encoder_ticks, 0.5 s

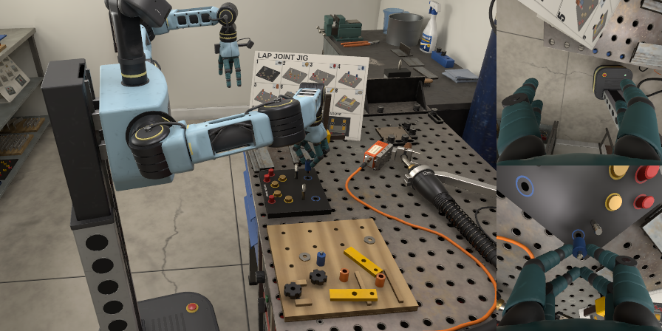R joints 101 12 -107 74 -78 73 115, 539 -4 78, 9 7 -99, -57 82 0, 14, tips 18 -15 130, 19 16 131, -19 7 127, -19 -5 127. L joints 3 105 9 109 -71 96 -69, 388 418 207, 0 0 -100, 0 -100 0, 112, tips 19 66 131, 19 -66 131, -19 -66 131, -19 66 131. Torso joints 670. Base. Camera 47 -1071 777, 22 82 -53, 96 -27 -1
3194,2181,828,2892,1156,2874,3362,14,18,-15,130,19,16,131,-19,7,127,-19,-5,127,2087,3248,2149,3291,1237,3142,1263,112,19,66,131,19,-66,131,-19,-66,131,-19,66,131,670,0,0,2048

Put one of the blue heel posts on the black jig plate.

3183,2179,819,2895,1140,2854,3372,0,18,-2,126,19,-4,122,-19,-1,123,-19,4,123,2087,3247,2148,3290,1237,3142,1262,112,19,66,131,19,-66,131,-19,-66,131,-19,66,131,671,0,0,2048
